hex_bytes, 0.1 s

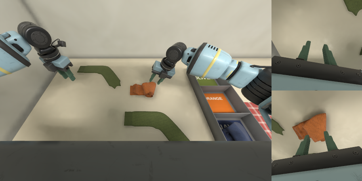R 116 450 400, -29 96 5, 94 30 -16, 41. L -344 372 357, 1 100 1, 94 -1 -33, 36. Base. Head 0 54. Camera 1346, 0 81 59, 100 0 0

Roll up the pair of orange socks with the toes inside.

80281A7F282A8028159F7800800800800800800AB7800800800800800
